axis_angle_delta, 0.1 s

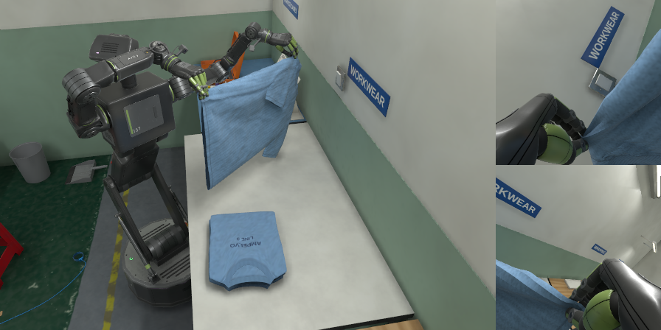R 405 104 571, 46 12 -88, 85 21 48, 0, tips 17 30 123, 21 46 124, 3 44 124, -12 47 121, -28 88 110. L 290 711 508, 39 51 -77, -85 -13 -51, 0, tips 13 -37 125, 22 -53 126, 5 -51 127, -12 -47 122, -28 -49 110. Base. Camera 1391 -590 1173, -59 53 -61, 68 73 -2

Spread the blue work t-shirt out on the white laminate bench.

right position: 2.5 1.8 0.4; rotation: 0.15 -0.45 0.88 5.1; thumb: 0.3 3.2 -1.4; index: -0.3 -1.9 -1.0; middle: 0.2 -0.7 -0.4; ring: 0.0 0.0 0.0; little: 0.0 0.1 0.0
left position: -2.3 0.8 0.4; rotation: 0.10 -0.35 0.93 4.8; gripper: 0.0; thumb: 0.7 -4.0 -2.1; index: -0.3 2.1 -1.1; middle: 0.0 1.4 -0.8; ring: 0.0 -0.1 0.0; little: 0.0 0.0 0.0
base: 0.0 0.0 0.0
